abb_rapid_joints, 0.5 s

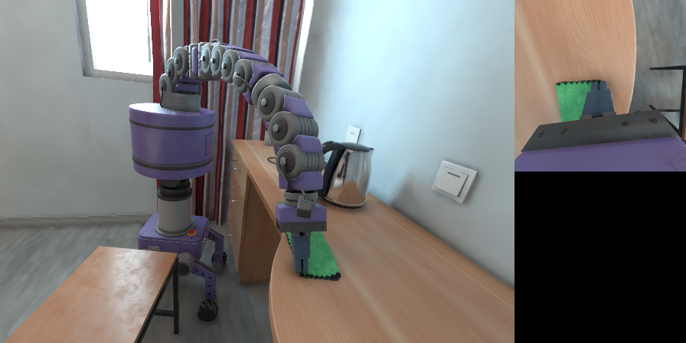R joints 45 29 5 7 -8 15 -145, 477 -634 780, 11 -33 -94, -99 -9 -9, 3. Torso joints 83. Base. Camera 352 -1022 1118, 3 94 -35, 99 1 11
MoveAbsJ [45.4,29.2,5.0,6.8,-8.1,15.3,-145.0], vmax, fine, tool0;
g_MoveTo 3.1;
Set_torso [83.4];
Set_base [0.0,0.0,0.0];

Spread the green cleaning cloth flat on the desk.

MoveAbsJ [45.1,28.5,4.7,6.4,-8.5,16.5,-144.4], vmax, fine, tool0;
g_MoveTo 4.8;
Set_base [0.2,0.0,0.0];
